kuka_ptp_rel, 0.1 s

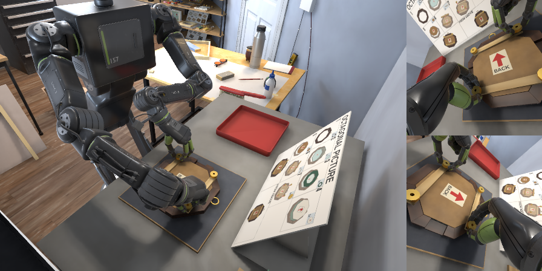R joints 64 16 -34 35 74 -92 -88, 599 -180 53, -1 0 -100, -7 100 0, 15, tips 15 31 124, 24 62 125, 5 61 125, -10 42 56, -22 42 51. L joints 52 -1 -74 95 12 -115 97, 437 -61 52, 1 0 -100, -90 -43 -1, 15, tips 16 -30 124, 24 -60 125, 5 -62 125, -10 -43 56, -22 -42 51. Torso joints 462. Base. Camera 876 -457 632, -50 59 -64, 75 67 4

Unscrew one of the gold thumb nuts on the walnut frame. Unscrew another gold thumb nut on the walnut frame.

R: PTP_REL {A1 0.05, A2 -0.10, A3 -0.02, A4 -0.06, A5 -0.03, A6 0.04, A7 0.04}
R: GRIP(0.4)
R: SET_thumb({thumb_x -1.0, thumb_y -3.5, thumb_z 1.8})
R: SET_index({index_x 0.1, index_y 1.0, index_z 1.0})
R: SET_middle({middle_x -0.2, middle_y 1.2, middle_z 0.8})
L: PTP_REL {A1 0.08, A2 -0.15, A3 0.03, A4 -0.27, A5 0.01, A6 0.09, A7 -0.05}
L: GRIP(0.4)
L: SET_thumb({thumb_x -0.2, thumb_y 1.2, thumb_z 1.0})
L: SET_middle({middle_x 0.1, middle_y -0.6, middle_z 1.5})
